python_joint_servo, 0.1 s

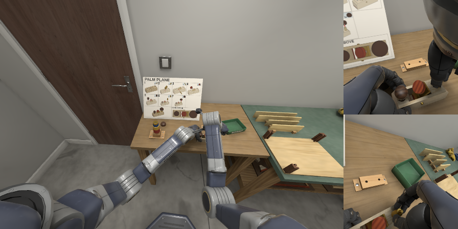R joints -23 34 17 84 -39 -92 47, 566 -203 61, 1 1 -100, 65 -76 0, 8, tips 16 36 123, 23 59 125, 6 59 125, -10 40 59, -21 40 53. L joints -10 33 -34 74 7 -55 61, 562 -122 28, 5 -53 -85, -100 -7 -1, 32, tips 15 -23 124, 24 -70 125, 6 -70 125, -10 -43 56, -22 -42 51. Torso joints 619. Base. Head 6 43. Camera 116 9 625, 73 8 -68, 11 -99 0
right.servo_j([-0.406, 0.594, 0.292, 1.459, -0.688, -1.603, 0.827])
right.gripper.move(0.008)
right.move_thumb(0.016, 0.036, 0.123)
right.move_index(0.023, 0.059, 0.125)
right.move_middle(0.006, 0.059, 0.125)
right.move_ring(-0.010, 0.040, 0.059)
right.move_little(-0.021, 0.040, 0.053)
left.servo_j([-0.176, 0.574, -0.594, 1.286, 0.114, -0.955, 1.064])
left.gripper.move(0.032)
left.move_thumb(0.015, -0.023, 0.124)
left.move_index(0.024, -0.070, 0.125)
left.move_middle(0.006, -0.070, 0.125)
left.move_ring(-0.010, -0.043, 0.056)
left.move_little(-0.022, -0.042, 0.051)
torso.move(0.619)
base.move(0.000, 0.000, 0.000)
head.move(0.106, 0.751)

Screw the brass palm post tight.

right.servo_j([-0.413, 0.611, 0.293, 1.435, -0.720, -1.628, 0.884])
right.move_thumb(0.016, 0.035, 0.123)
right.move_index(0.023, 0.060, 0.125)
right.move_middle(0.006, 0.060, 0.125)
right.move_ring(-0.010, 0.040, 0.060)
right.move_little(-0.021, 0.039, 0.053)
left.servo_j([-0.178, 0.573, -0.594, 1.282, 0.110, -0.956, 1.069])
left.gripper.move(0.017)
left.move_thumb(0.019, -0.056, 0.112)
left.move_index(0.022, -0.052, 0.120)
left.move_middle(0.006, -0.054, 0.119)
head.move(0.104, 0.751)
